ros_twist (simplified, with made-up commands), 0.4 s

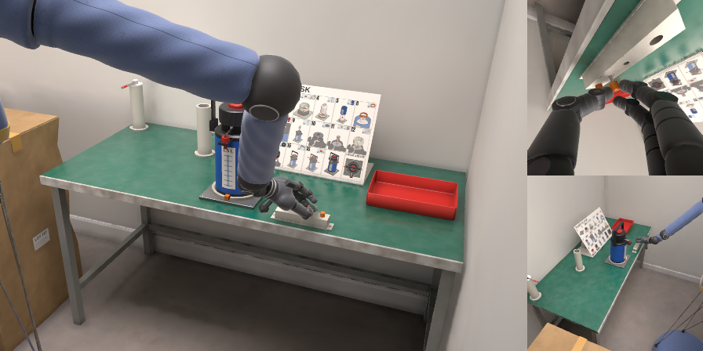R 930 -378 70, 83 -19 -53, 43 82 37, 3, tips 0 -14 176, 15 15 178, -15 7 176. Base. Camera -231 -1223 846, 67 60 -43, 68 -74 2

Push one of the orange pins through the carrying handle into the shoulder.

twist: {linear: {x: -0.118, y: 0.085, z: 0.090}, angular: {x: -0.29, y: 0.07, z: 0.19}}
gripper: {position: 0.000}
thumb: {thumb_x: 0.000, thumb_y: -0.005, thumb_z: 0.003}
index: {index_x: 0.000, index_y: 0.006, index_z: 0.003}
middle: {middle_x: 0.000, middle_y: 0.005, middle_z: 0.001}
cmd_vel: {linear: {x: 0.000, y: 0.000}, angular: {z: 0.000}}
